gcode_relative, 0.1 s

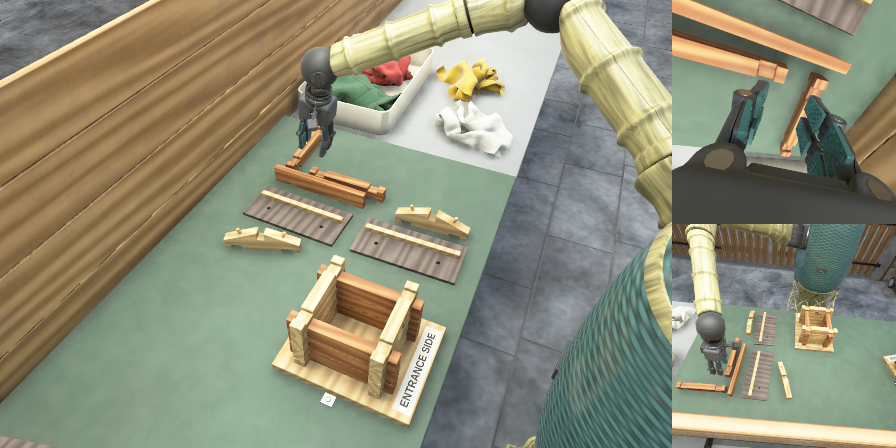R 915 -337 112, 17 -8 -98, 97 20 15, 46. Base. Camera 231 499 880, 42 -57 -70, -81 -59 -1

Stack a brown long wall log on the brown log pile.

G91 G1 X16.6 Y-13.3 Z-4.4 A1.4 B0.0 C0.2 S45.9
